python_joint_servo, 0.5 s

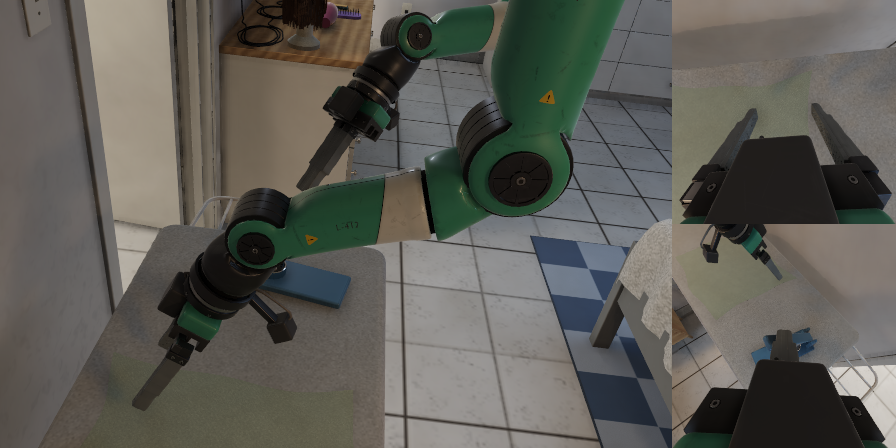R joints -26 -35 120 21 -46 -32, 190 -37 1052, 46 51 -73, 74 -67 0, 0. L joints 0 -6 77 0 -42 0, 330 200 924, 48 0 -88, 0 -100 0, 80. Torso joints 554. Base. Camera 138 672 1471, 1 -83 -56, -99 -7 9
right.servo_j([-0.449, -0.604, 2.088, 0.373, -0.800, -0.557])
right.gripper.move(0.000)
left.servo_j([0.000, -0.105, 1.346, 0.000, -0.740, 0.000])
left.gripper.move(0.080)
torso.move(0.554)
base.move(0.000, 0.000, 0.000)

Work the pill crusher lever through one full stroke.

right.servo_j([-0.956, -0.554, 1.824, -0.114, -0.656, 0.183])
